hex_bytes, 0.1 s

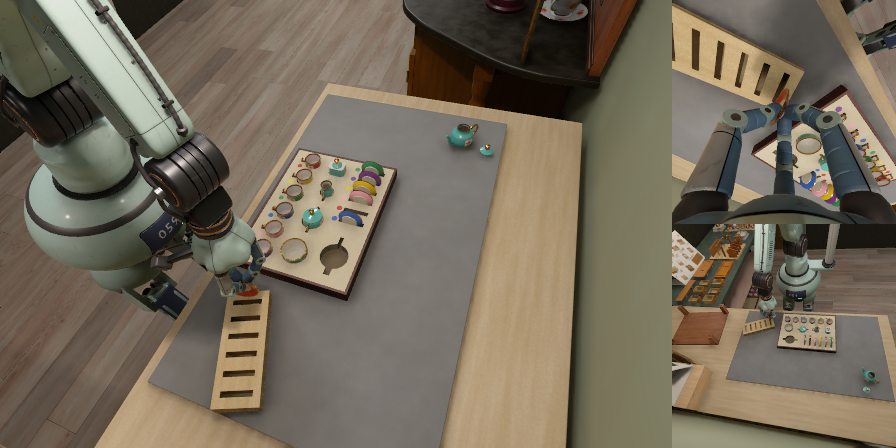R -211 584 326, -1 100 -5, 8 5 100, 1, tips 0 -11 146, 6 4 145, -6 4 145. Base. Camera 682, -7 80 60, 100 8 0

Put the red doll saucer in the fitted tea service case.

7AC8767907F98229FEFFF8008008008097F180D800800800800800800
